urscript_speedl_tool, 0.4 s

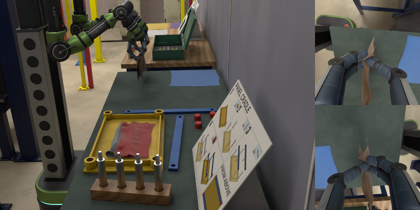R -125 511 1785, 0 100 0, -100 0 4, 0, tips 0 -6 142, 12 7 144, -12 7 144. L -114 519 1980, 0 100 0, 100 0 -5, 0, tips 0 5 141, 12 -8 145, -12 -7 145. Base. Camera 668, -2 40 92, 100 4 0

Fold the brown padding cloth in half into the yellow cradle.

speedl(in_tool([-0.001, 0.000, -0.049, 0.00, 0.00, 0.00]), a=5) # right
rq_move(255) # right
set_thumb([0.000, 0.000, 0.000]) # right
set_index([0.000, 0.000, 0.000]) # right
set_middle([0.000, 0.000, 0.000]) # right
speedl(in_tool([0.000, -0.004, -0.059, 0.00, 0.00, 0.00]), a=5) # left
rq_move(255) # left
set_thumb([0.000, 0.000, 0.000]) # left
set_index([0.000, 0.000, 0.000]) # left
set_middle([0.000, 0.000, 0.000]) # left
set_base([0.000, 0.000, 0.000])
